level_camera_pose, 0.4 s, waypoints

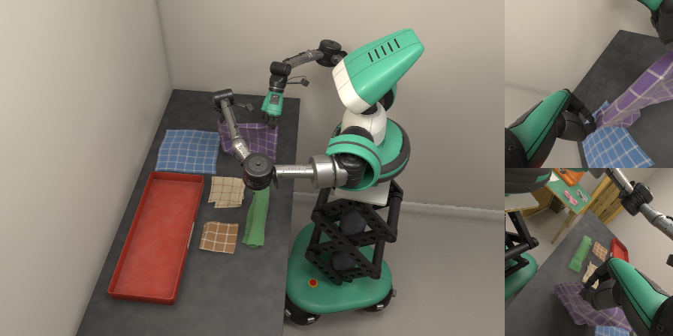R 81 1162 1297, -10 99 3, -18 2 -98, 0, tips 15 40 124, 16 56 124, 6 45 65, -10 42 58, -22 42 52. L -124 1160 1334, -26 97 2, -16 -2 -99, 0, tips 15 -39 124, 16 -53 125, 6 -45 63, -10 -43 56, -22 -42 51. Base. Camera 2229, 0 74 68, 100 0 0
R520791574490599503482502402000t500500500i500500500m500500500r500500500l500500500 L469790583474597502484498401000t500500500i500500500m500500500r500500500l500500500 B500500500

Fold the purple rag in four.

R520779568490599503487502401000t501504499i500496499l501500499 L468778574476597501488498401000t501486495i502512495l501501500
